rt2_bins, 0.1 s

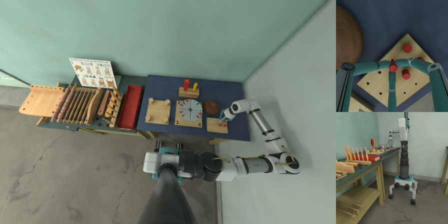R 409 -437 891, 0 0 -100, -97 -26 0, 11, tips 0 -10 198, 11 7 199, -11 7 199. Base. Camera 63 -6 1851, 36 4 -93, 11 -99 -1

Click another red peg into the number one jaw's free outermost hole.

0 127 141 137 128 128 128 210 128 128 128 128 128 128 128 128 128 128 128 128
